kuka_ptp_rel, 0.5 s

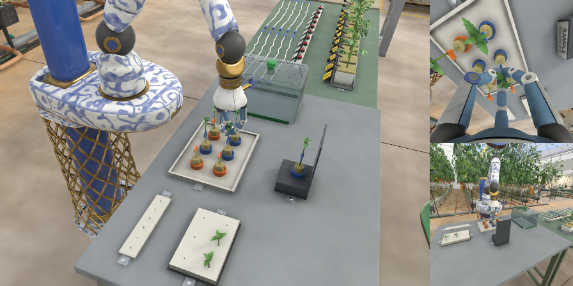R joints -28 24 -35 124 24 35 25, 440 -20 109, 4 -1 -100, 65 -76 3, 0, tips 0 -7 146, 6 4 146, -7 5 146. Torso joints 590. Base. Camera 726 -745 719, -32 69 -65, 90 43 3

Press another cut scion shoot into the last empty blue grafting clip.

PTP_REL {A1 -1.87, A2 -0.33, A3 -2.16, A4 -0.13, A5 0.40, A6 1.02, A7 -0.36}
SET_thumb({thumb_x 0.0, thumb_y 1.0, thumb_z -0.1})
SET_middle({middle_x 1.0, middle_y -0.8, middle_z -0.1})
